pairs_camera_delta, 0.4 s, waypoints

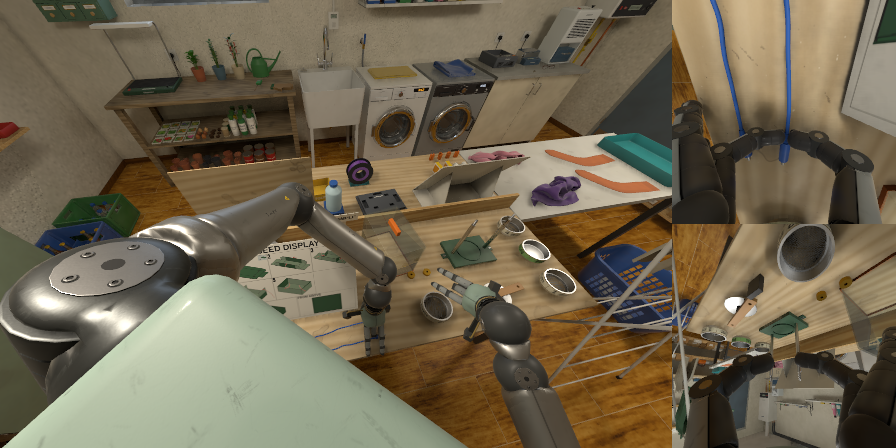R 391 195 633, 35 5 94, -87 -36 34, 21, tips 0 -20 129, 23 103 129, 0 19 131, -23 103 129. L 116 348 786, 1 67 74, -11 -73 67, 2, tips 0 13 128, 23 -92 138, 0 -6 130, -23 -93 137. Base. Camera 836, 0 -63 -78

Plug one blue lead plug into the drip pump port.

R: position x=+0 y=+0 z=+0 thumb thumb_x=+0 thumb_y=+0 thumb_z=+0 index index_x=+0 index_y=+0 index_z=+0 middle middle_x=+0 middle_y=+0 middle_z=+0 ring ring_x=+0 ring_y=+0 ring_z=+0 | L: position x=+0 y=-5 z=-6 rotation rx=+0.4 ry=+0.1 rz=-0.7 grip=-1 thumb thumb_x=+0 thumb_y=-2 thumb_z=-1 index index_x=+0 index_y=+4 index_z=+3 middle middle_x=+0 middle_y=+3 middle_z=-1 ring ring_x=+0 ring_y=+3 ring_z=+2 | base forward=+1 left=+0 turn_left=+0.0
